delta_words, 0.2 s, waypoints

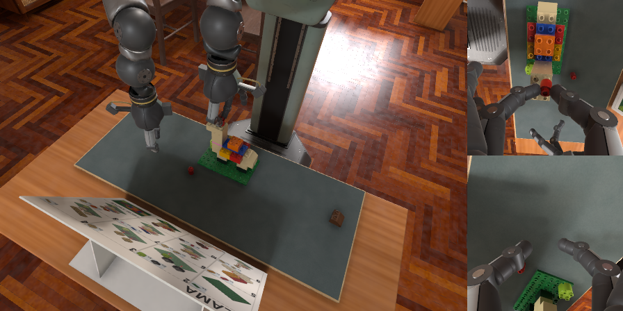R -185 599 487, 0 100 -1, -8 1 100, 29, tips 0 -25 145, 23 102 129, 0 22 147, -23 102 129. L -6 492 480, 1 100 3, -46 3 -89, 9, tips 0 15 144, 23 -77 145, 0 -12 146, -23 -84 143. Base. Camera 688, 4 80 59, 100 -5 0

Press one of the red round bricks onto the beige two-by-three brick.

R right 1 down 1 cw 1 open 1t500500500i500500500m500500500r500500500 L down 4 near 1 tipaway 1 tipright 1 close 9t500479489i500500500m500532481r500495496 B500499500
